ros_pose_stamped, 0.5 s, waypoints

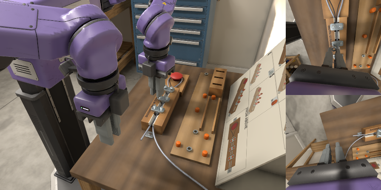R 418 -277 143, 0 0 -100, 1 100 0, 18. L 421 -24 81, 0 1 -100, 97 -22 0, 12. Base. Camera 623 -520 472, -36 71 -60, 91 42 -5
right_pose: {position: {x: 0.4177, y: -0.2768, z: 0.1426}, orientation: {x: -0.006, y: -1.000, z: 0.000, w: 0.002}}
right_gripper: {position: 0.0176}
left_pose: {position: {x: 0.4211, y: -0.0238, z: 0.0808}, orientation: {x: -0.783, y: -0.623, z: -0.003, w: 0.001}}
left_gripper: {position: 0.0121}
base: {forward: 0.0000, left: 0.0000, turn_left: 0.000}

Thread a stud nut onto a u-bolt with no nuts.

right_pose: {position: {x: 0.4178, y: -0.2768, z: 0.1426}, orientation: {x: -0.006, y: -1.000, z: 0.000, w: 0.002}}
left_pose: {position: {x: 0.4230, y: -0.0160, z: 0.0685}, orientation: {x: -0.783, y: -0.622, z: -0.003, w: 0.001}}
left_gripper: {position: 0.0002}
